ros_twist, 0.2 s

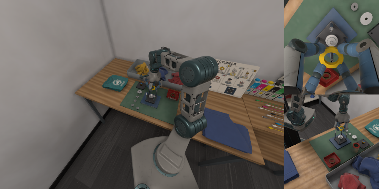R 533 -30 187, 0 0 -100, 84 -55 0, 41, tips 0 -30 157, 30 0 157, 0 30 158, -30 0 158. Base. Camera 16 149 733, 64 -12 -76, -18 -98 0

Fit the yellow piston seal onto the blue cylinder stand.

twist: {linear: {x: 0.005, y: -0.004, z: -0.140}, angular: {x: 0.00, y: 0.00, z: 0.00}}
gripper: {position: 0.026}
thumb: {thumb_x: 0.000, thumb_y: 0.000, thumb_z: 0.000}
index: {index_x: 0.000, index_y: 0.000, index_z: 0.000}
middle: {middle_x: 0.000, middle_y: 0.000, middle_z: 0.000}
ring: {ring_x: 0.000, ring_y: 0.000, ring_z: 0.000}
cmd_vel: {linear: {x: 0.000, y: 0.000}, angular: {z: 0.00}}
